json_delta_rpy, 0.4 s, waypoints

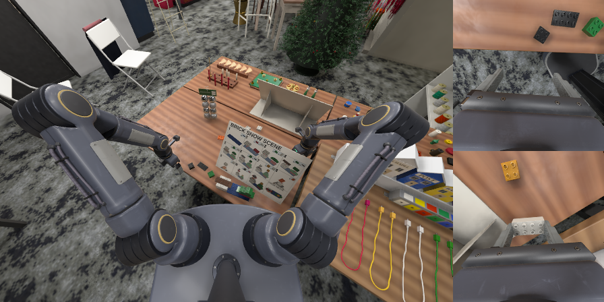R 465 -403 84, -2 -1 -100, 40 -91 0, 62. L 401 282 111, 0 0 -100, -59 -81 0, 107. Base. Head 0 58. Camera 42 -1 835, 53 0 -85, 0 -100 0

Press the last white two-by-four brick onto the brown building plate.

{"right": {"position": {"x": 10.2, "y": 59.8, "z": 144.6}, "rotation": {"roll": -0.2, "pitch": 0.4, "yaw": -7.7}, "grip": 0.47}, "left": {"position": {"x": -0.2, "y": 0.1, "z": 0.1}}, "head": {"pan": 0.1, "tilt": -0.1}}
